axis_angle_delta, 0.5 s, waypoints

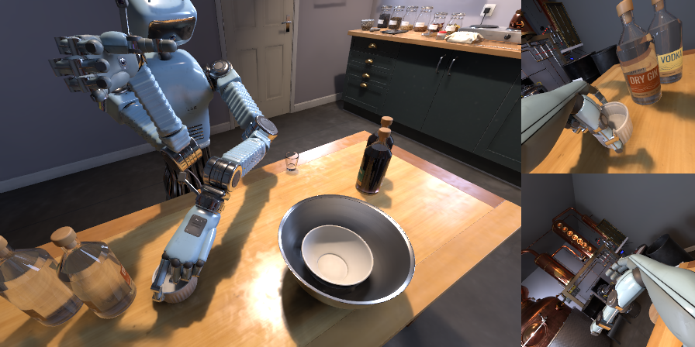R 638 -110 470, 73 68 5, 68 -73 9, 108, tips 16 23 126, 25 155 127, 7 155 127, -11 156 122, -28 156 103. L 683 -180 41, -16 -25 -96, -72 69 -5, 51, tips 15 -36 129, 17 -139 128, 7 -68 67, -9 -63 59, -22 -63 51. Camera 1028 -133 526, -71 36 -61, 48 87 -4

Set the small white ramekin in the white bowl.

right position: 0.0 0.0 0.0
left position: 0.3 0.6 4.0; rotation: 0.36 0.40 0.84 0.6; gripper: 3.6; thumb: 0.1 -1.8 0.1; index: 0.1 2.8 0.1; middle: 0.0 0.0 0.0; ring: -0.1 -0.3 -0.1; little: 0.1 0.0 -0.1
